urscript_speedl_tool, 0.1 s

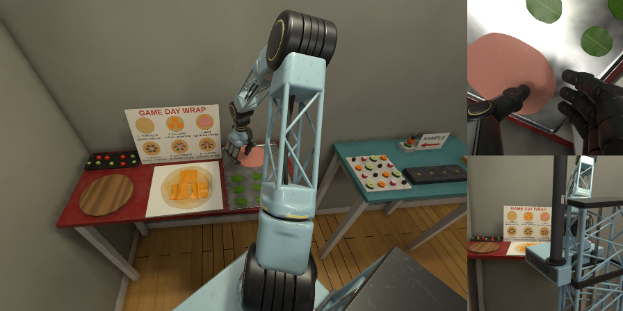R 38 785 785, 2 100 1, -82 2 -58, 48, tips 0 -37 176, 30 35 178, 0 34 178, -30 35 178. Base. Camera 839, 0 71 71, 100 0 0

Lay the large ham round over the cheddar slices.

speedl(in_tool([-0.004, -0.003, 0.040, 0.00, 0.00, 0.00]), a=5)
rq_move(174)
set_thumb([0.000, 0.000, 0.000])
set_index([0.000, 0.000, 0.000])
set_middle([0.000, 0.000, 0.000])
set_ring([0.000, 0.000, 0.000])
set_base([0.000, 0.000, 0.00])
